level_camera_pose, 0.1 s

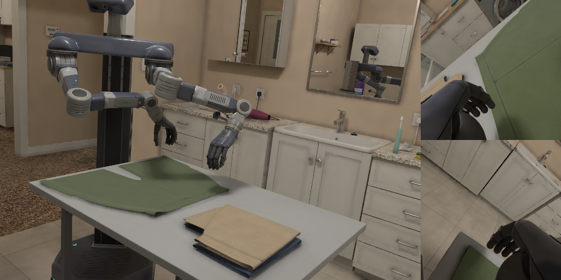R -185 439 1775, 0 100 0, 65 0 76, 51, tips 15 14 124, 21 80 125, 4 80 125, -12 81 122, -28 83 109. L 64 420 1434, 0 100 0, 60 0 80, 52, tips 15 -13 125, 21 -80 126, 4 -81 125, -12 -81 122, -28 -83 110. Base. Camera 1326, 2 22 97, 100 -9 0
R454610694500600500565500576051t500500500i500500500m500500500r500500500l500500500 L516605608500600500560500580052t500500500i500500500m500500500r500500500l500500500 B500500500

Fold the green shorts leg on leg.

R455611697499600500562500578051r500501500 L517607609500600500561500579053t500501500
